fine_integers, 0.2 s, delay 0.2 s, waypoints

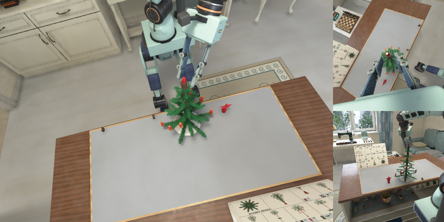R 512 6 390, 32 -39 -86, -78 -63 0, 40. Camera 842 -82 849, -44 -1 -90, 23 97 -13
51210,629,38977,25558,-12138,6953,3994

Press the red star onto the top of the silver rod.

49807,7890,34185,23340,-14826,6605,3997
